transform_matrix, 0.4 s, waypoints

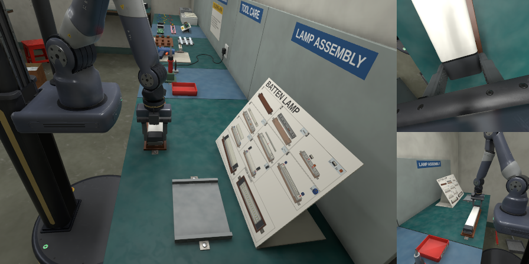R 317 -121 44, 1 -1 -100, 100 0 1, 55. Base. Camera 348 -779 527, 15 81 -57, 99 -12 9
matrix: -0.002 1.000 0.007 0.317 1.000 0.002 -0.011 -0.121 -0.011 0.007 -1.000 0.044; gripper: 0.055
base: 0.000 0.000 0.000

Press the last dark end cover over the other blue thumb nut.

matrix: -0.002 1.000 0.008 0.317 1.000 0.002 -0.005 -0.121 -0.005 0.008 -1.000 0.050; gripper: 0.045
